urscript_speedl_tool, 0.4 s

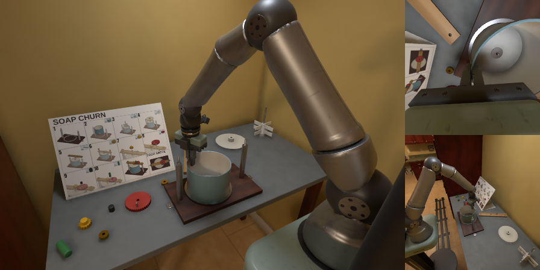R -37 487 694, 0 100 0, 84 0 -54, 4. Camera 1401, 1 47 88, 100 -1 0

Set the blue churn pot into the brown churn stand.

speedl(in_tool([0.000, 0.000, 0.002, 0.02, 0.00, 0.00]), a=5)
rq_move(201)
